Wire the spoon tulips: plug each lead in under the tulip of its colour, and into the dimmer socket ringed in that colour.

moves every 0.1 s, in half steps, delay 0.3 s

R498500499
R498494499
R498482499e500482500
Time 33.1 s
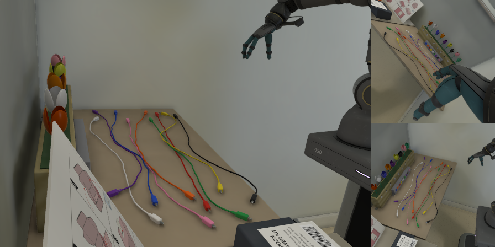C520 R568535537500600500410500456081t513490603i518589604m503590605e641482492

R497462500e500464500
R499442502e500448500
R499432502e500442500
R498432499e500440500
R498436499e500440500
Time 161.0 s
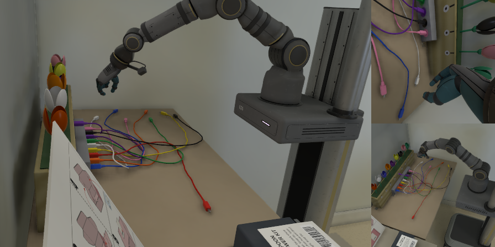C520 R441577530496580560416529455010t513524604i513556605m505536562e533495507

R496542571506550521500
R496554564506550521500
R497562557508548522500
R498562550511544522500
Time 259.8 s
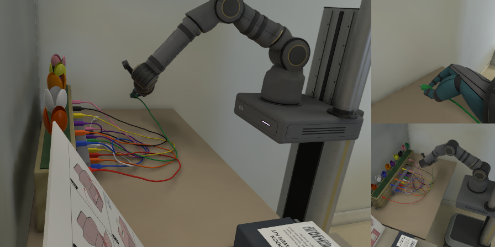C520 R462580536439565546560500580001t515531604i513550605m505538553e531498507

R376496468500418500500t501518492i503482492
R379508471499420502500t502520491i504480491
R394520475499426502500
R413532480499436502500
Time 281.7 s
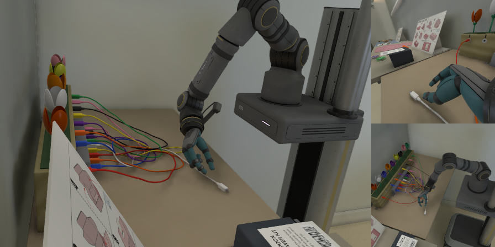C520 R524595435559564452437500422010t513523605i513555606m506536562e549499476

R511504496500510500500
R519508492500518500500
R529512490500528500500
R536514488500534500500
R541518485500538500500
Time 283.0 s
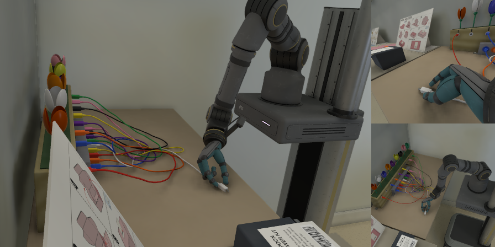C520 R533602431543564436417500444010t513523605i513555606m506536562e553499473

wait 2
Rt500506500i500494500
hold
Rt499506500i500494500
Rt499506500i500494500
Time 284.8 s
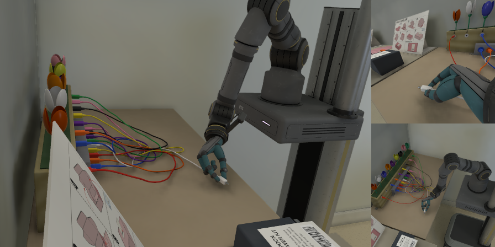C520 R532597431540562433413502450001t513530604i513549605m506537556e554496474

R441450490490546474500
R435454488490548474500m500501498
R432456485490548474500
R429458486490548474500
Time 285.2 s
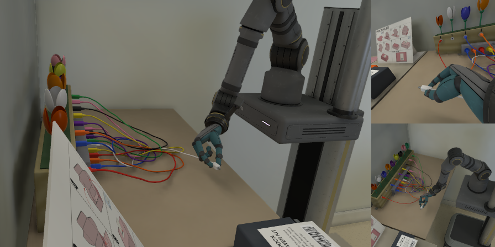C520 R526588429532554422405512470001t513530604i513549605m506537554e557488479

R427460484492548472500
R427462484490546474500
R426468483492546472500
R426474483490546474500
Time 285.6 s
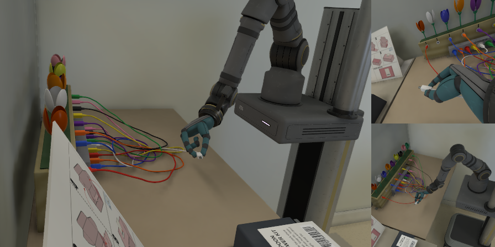C520 R515581427518547414403524493001t513530604i513549605m506538553e558483483

R423478483490548474500
R421484482490548474500e502508488
R420488481492548472500
R421492479492548472500
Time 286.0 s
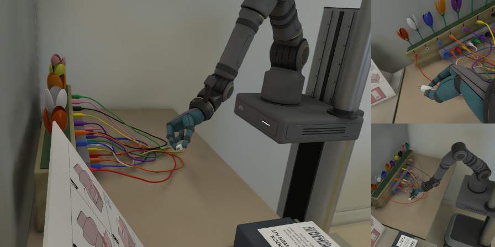C520 R504576424503541409408538514001t513530604i513549605m506538553e559481485

R420494481492548472500t502511497i502489497
R420494481490548474500t502509497i502490497
R418496480492546475500t502511497i502488496
R418496480492546475500t502513495i502486494
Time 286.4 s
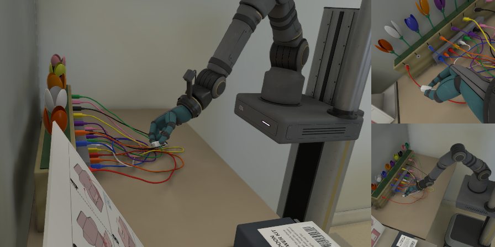C520 R491575421486538409421551533001t513530604i513549605m506538553e558483484

R420498478492546475500t502515494i502484493
R422502478490548474500t502518493i503482492
R427508479490548474500t503520492i504481491
R430516479490548474500i504479491
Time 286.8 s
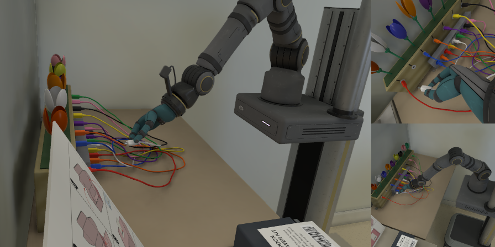C520 R478574418469537412438562548001t514530604i513549605m506538553e557487479

R440524479492544475500i500479490
R448530481492538478500t505520492
R463530485494530482500
R475524490496522489500
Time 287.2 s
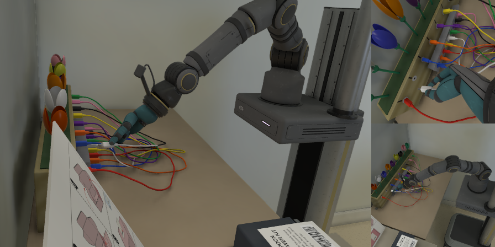C520 R467576415453538420461572558000t513530604i513549605m506538553e558496471

R485514496498514493500t503514495i503486494
Rt502508498i502491497
R497502500
Rt501509497
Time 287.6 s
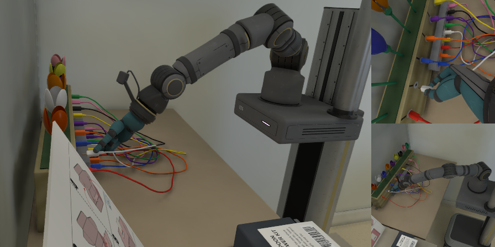C520 R461580413445541427477576560000t514530604i513548605m506538553e556508466

hold
hold
R497500500500508500500
R496500499501516498500i501489496
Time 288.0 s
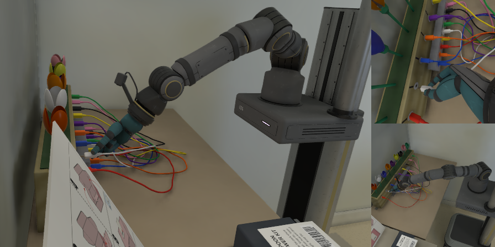C520 R460581413444541428479577561001t514530604i514549606m506538553e556510466

R495502496500520497500t502510497
R495500496500518497500
R493500496
R490500497
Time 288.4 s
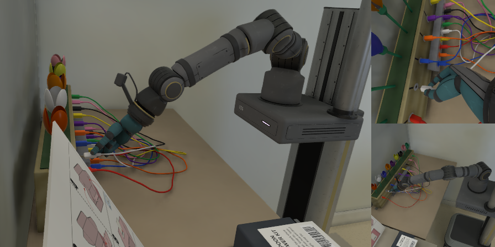C520 R460581413441542431482577562001t514530604i514549606m506538553e556511465

R487500497
R484498497
hold
Rt502511496i502487495
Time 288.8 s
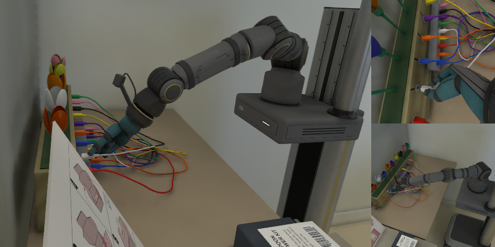C520 R459581412437542435486577563001t514530604i514549605m506538553e556515464

Rt502514495i502485494
Rt503516494i503483493
Rt503518493i503481492
R497500500t504520491i504479490
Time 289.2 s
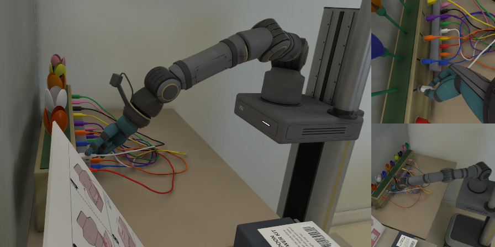C520 R457581412437542435487577563001t514530604i513549605m506538553e555517464

Rt504522491i503476488
Rt502522490
hold
Rt502520491i504479490
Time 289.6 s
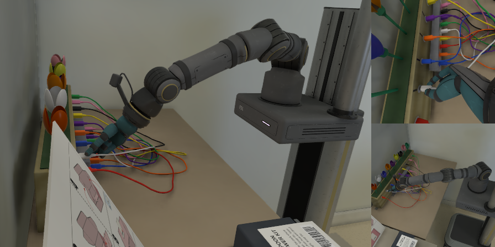C520 R457581412437542435487577563000t514531604i517549606m506538553e555517464

R497500500t501513495i502486494
R496498499t501509497i502490496
R493498496t501508498i502490497
R490496497t502509497i502489496
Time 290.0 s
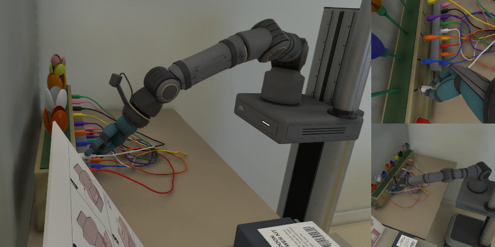C520 R457581412437542435486577563000t513531604i513549605m506538553e554517464

R487496494t502511496i502486495
R485496496t502512495i502484494
R485496493t503514495i503483494
Rt503516494i504481492
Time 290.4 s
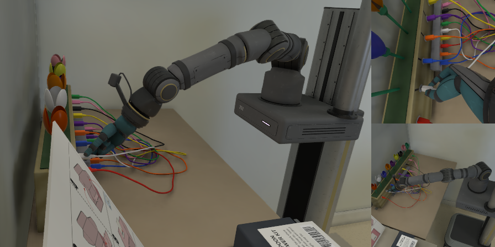C520 R456581411437542435487577563000t512531604i513550606m506538553e554518465

Rt504517493i504480491
Rt504516494
Ri504480492
hold
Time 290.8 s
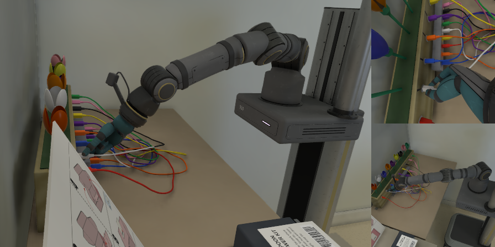C520 R456581411437543435487577563000t512532603i513550606m506538553e552520465

hold
R494500498t503511496i503485495
R498500499t501503499i501495499
R500500500t500499500i500501500
R502498501t500498500
R504492511t500498500i500501499
R508482522t500497500i500502499
R516464537t500493500i499506499m500500502
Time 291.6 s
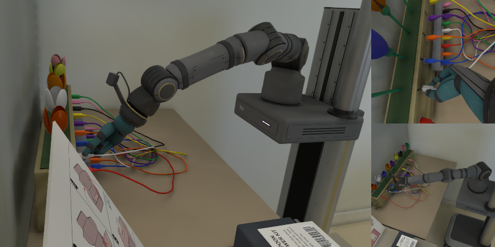C520 R456581411437542435487577563001t512531604i513551606m506538553e553519465

R530450545t501487501i500512500m500499504
R551436542t501486501i500512500m500500505
R570430534m499500505
R583426522i500503500m499500505e576404511
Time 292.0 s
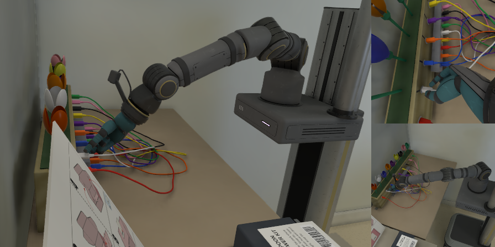C520 R456579413437542435486577563006t511528604i513554605m506538553e555515465

R589428514t500497500m500500504e581414515
R585434507m500499503e575430515
R573444506e565446515
R554458503e550464512
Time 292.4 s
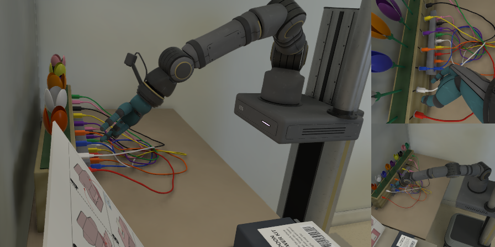C520 R465569418437542434486577562024t512515605i513566605m505537559e564500466

R534472502e532476508
R517484501e517488504
Re507494501
hold
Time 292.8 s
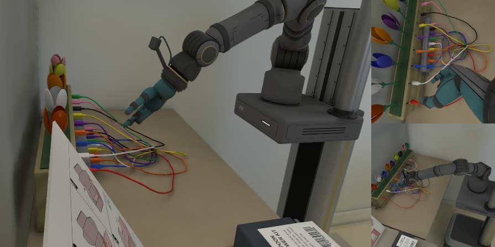C520 R477560419437542434486577562025t512513605i513566605m505536562e574491468

hold
hold
hold
hold
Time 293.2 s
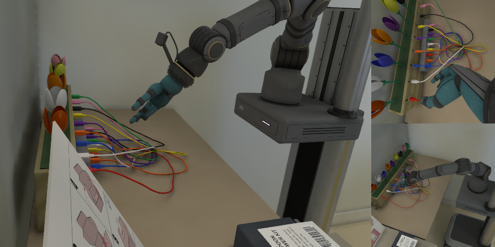C520 R479558419437542435486577563025t512513605i513566605m505536562e577489468

hold
hold
hold
hold
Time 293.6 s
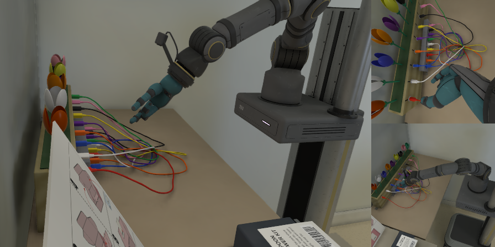C520 R479558419437542435486577563025t512513605i513566605m505536562e577489468

hold
hold
hold
hold
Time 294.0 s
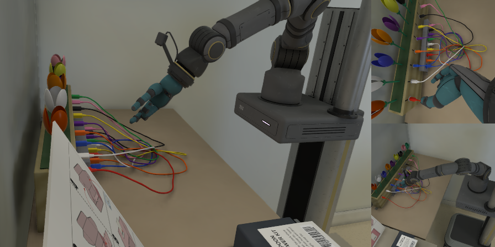C520 R479558419437542435486577563025t512513605i513566605m505536562e577489468

done
